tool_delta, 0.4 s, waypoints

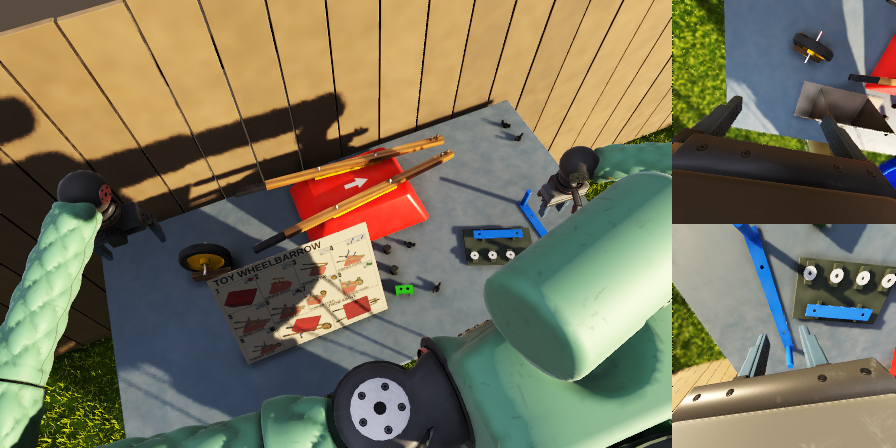R 516 1164 690, 0 100 0, -96 0 -30, 42. L -519 899 481, 0 100 0, 94 0 35, 110. Base. Camera 1303, -7 87 50, 100 8 0

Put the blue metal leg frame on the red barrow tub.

R512483592500500493500 L501500501 B500500500
